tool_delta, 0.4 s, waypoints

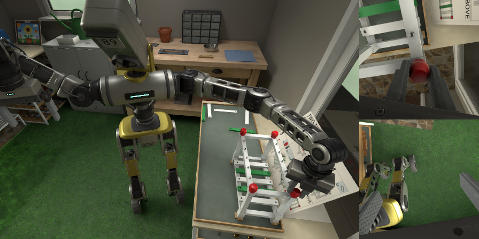R -445 370 432, 0 100 0, -97 0 -22, 110. L 384 593 312, 0 100 0, 86 0 -51, 26. Base. Camera 844, -1 66 76, 100 1 0

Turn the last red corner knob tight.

R500500500 L500500500500500608474 B500500500
